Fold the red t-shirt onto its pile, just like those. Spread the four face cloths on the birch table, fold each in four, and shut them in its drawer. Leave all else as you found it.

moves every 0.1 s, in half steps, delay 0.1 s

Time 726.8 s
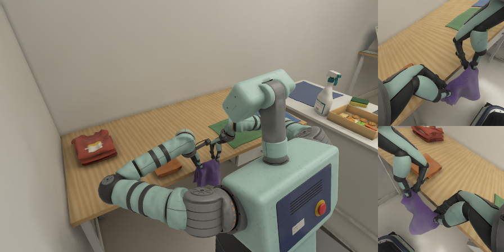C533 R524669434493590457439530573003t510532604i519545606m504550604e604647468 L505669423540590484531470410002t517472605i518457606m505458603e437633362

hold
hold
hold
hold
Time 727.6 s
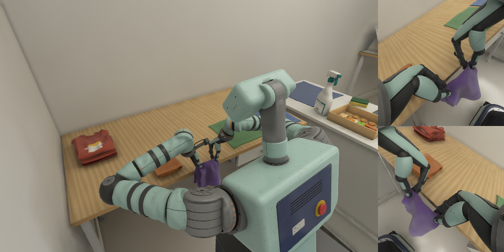C533 R522670436494589455437532571003t510532604i519545606m504550604e604649468 L504670425541589481528468409002t517472605i518457606m505458603e438635362

R481512528496494499500 L484514528496506495500
R481510533496498499500e492520490 L483512532495502497500
R481508536496500499500e489518491 L480508537497502498500
R481508540497500498500 L479508539498500499500
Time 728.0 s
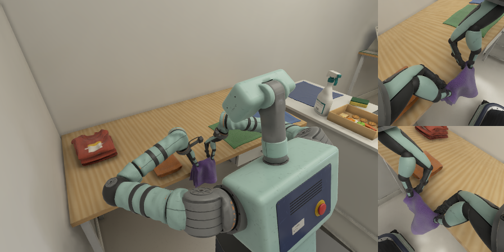C533 R518673442497587451435536567003t510532605i518545606m504550604e603653466 L500673432544587476524464410002t517472605i518457606m505458603e439638364

R478508541497500498500 L476508539498500499500
R477506542497500498500 L477504542497500498500
R477504542497500498500 L477504542495500497500
R477502542497500498500 L477504542495500497500
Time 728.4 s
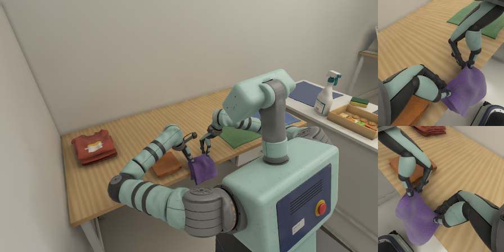C533 R513675452499586448435539566003t510532605i518545606m504550604e599654466 L495675441545585474522461411002t517472605i518457606m505458603e442639369

R477502542497500498500 L475502541497500498500
R477502542496500499500e468504493 L475502541498500499500
R478502541 L478502541
R479500539 L479500539
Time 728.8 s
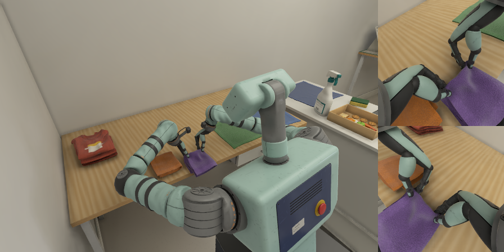C533 R508677461501583445436543564003t510532605i518545606m504550604e594653465 L490677451547583471521457412002t517472605i518457606m505458603e446639374

R480500537 L478498536
R479500534 L479500534
R482498531 L482500531
R484496528 L484498528
